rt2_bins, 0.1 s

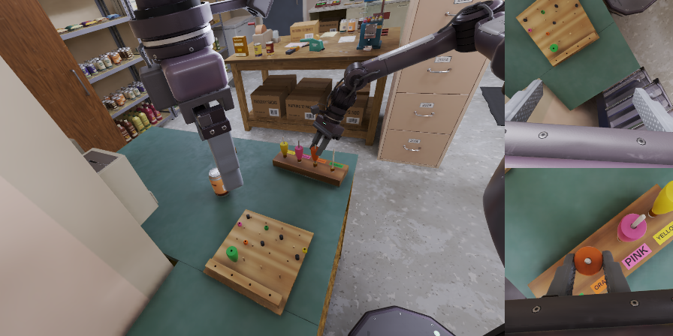R 470 -442 124, 37 34 -87, 67 -74 0, 32. L 505 86 513, 0 0 -100, -71 71 0, 110. Base. Camera 348 277 677, 38 -66 -64, -91 -37 -17

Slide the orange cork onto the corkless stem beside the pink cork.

0 128 128 125 128 128 128 192 128 128 128 128 128 128 0 128 128 128
